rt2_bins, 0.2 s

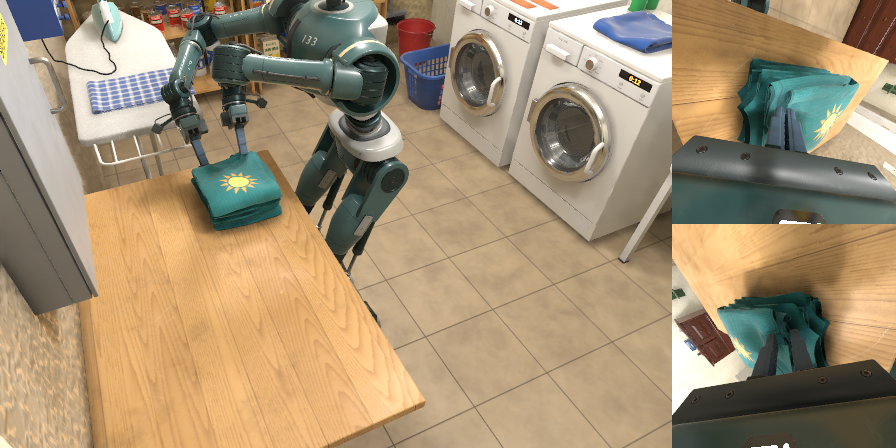R 427 -9 82, -9 69 -72, -1 -73 -69, 20. L 312 -6 90, 10 64 -77, 1 77 64, 2. Base. Camera 571 1220 928, -30 -67 -68, -91 41 0

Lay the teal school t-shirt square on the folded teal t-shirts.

0 128 125 128 128 128 128 209 128 125 127 131 128 128 248 128 128 128
